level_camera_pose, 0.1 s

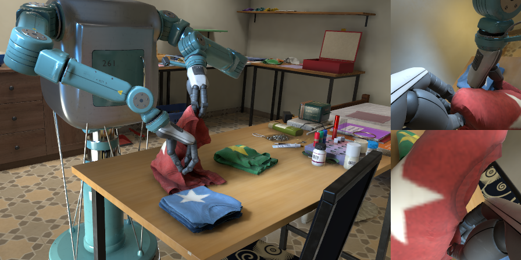R -22 382 936, 4 100 0, 99 -4 11, 0, tips 12 47 121, 23 51 125, 5 55 126. L 14 251 1039, 2 100 -9, -28 9 96, 0, tips 13 -46 122, 24 -52 124, 4 -56 125. Base. Camera 440, 1 28 96, 100 -4 0
R495595484504600500599496511000t500500500i500500500m500500500 L503563510502600491472509596000t500500500i500500500m500500500 B500500500

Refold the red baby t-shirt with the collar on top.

R492592484505600500600495505000t506522489i497484492m500489494 L503563511t506476488i495517491m501510495
